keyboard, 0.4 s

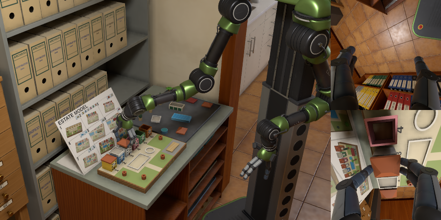R -205 1209 1675, -5 99 -9, 87 0 -50, 55, tips 0 -36 145, 12 36 147, -12 36 147. L 401 1172 1371, -38 90 -22, 79 43 44, 126, tips 0 75 145, 12 -74 147, -12 -74 147. Base. Camera 2095, 0 52 85, 100 0 0

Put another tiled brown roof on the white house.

R> a2 f7 w1 q1 l1 x15
